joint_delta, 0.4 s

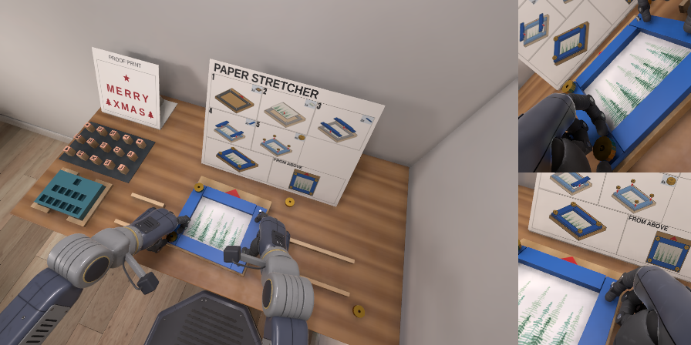R joints -9 -12 -4 100 14 -46 16, 406 -59 846, 1 43 -90, 100 -2 0, 44, tips 16 7 123, 15 90 124, 6 43 74, -10 40 66, -22 39 59. L joints 2 -25 -10 110 1 -49 -9, 338 129 832, 0 0 -100, -97 25 0, 15, tips 12 -27 107, 24 -68 108, 7 -45 70, -10 -41 62, -22 -40 56. Torso joints 686. Base. Camera 261 -104 1470, 45 12 -88, 33 -94 4

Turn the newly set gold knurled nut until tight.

R500501499489498500501485t498505501i500496500m500500500r500500500l500500500 L499501502501503497497504t505504500i494497500m500501505r500500503l500500502 B500500500
